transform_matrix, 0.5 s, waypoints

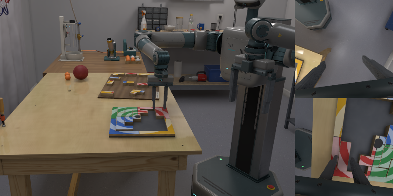R 554 -135 58, 0 0 -100, 85 -53 0, 45. L 603 427 258, 0 0 -100, 0 100 0, 128. Base. Camera 1484 1032 620, -56 -76 -33, -81 58 2
right matrix: 0.532 0.846 0.001 0.554 0.846 -0.532 -0.004 -0.135 -0.003 0.002 -1.000 0.058; gripper: 0.045
left matrix: -1.000 -0.001 -0.002 0.603 -0.001 1.000 -0.001 0.427 0.002 -0.001 -1.000 0.258; gripper: 0.128
base: 0.000 0.000 0.000

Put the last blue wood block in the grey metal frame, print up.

right matrix: 0.719 0.695 -0.003 0.534 0.695 -0.719 -0.003 -0.234 -0.004 0.000 -1.000 0.092; gripper: 0.053
left matrix: -1.000 -0.001 -0.002 0.603 -0.001 1.000 0.000 0.427 0.002 0.000 -1.000 0.258
